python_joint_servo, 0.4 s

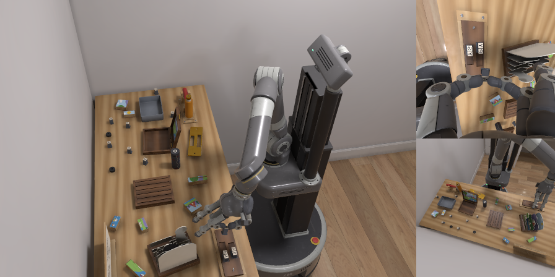R joints -18 11 47 99 -44 78 52, 377 428 136, 26 5 -96, 96 -4 26, 7, tips 0 -17 159, 30 105 171, 0 13 160, -30 106 171. Torso joints 513. Base. Camera 612 1255 1433, -14 -69 -71, -98 19 1
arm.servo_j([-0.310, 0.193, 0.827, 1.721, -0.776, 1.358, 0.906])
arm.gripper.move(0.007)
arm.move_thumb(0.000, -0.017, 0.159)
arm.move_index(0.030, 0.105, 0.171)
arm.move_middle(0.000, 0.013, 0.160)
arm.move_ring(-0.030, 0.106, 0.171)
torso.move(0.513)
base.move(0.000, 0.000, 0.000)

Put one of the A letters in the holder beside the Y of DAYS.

arm.servo_j([-0.579, 0.462, 0.750, 1.495, -1.107, 1.822, 0.847])
arm.gripper.move(0.000)
arm.move_thumb(0.000, -0.014, 0.157)
arm.move_middle(0.000, 0.008, 0.158)
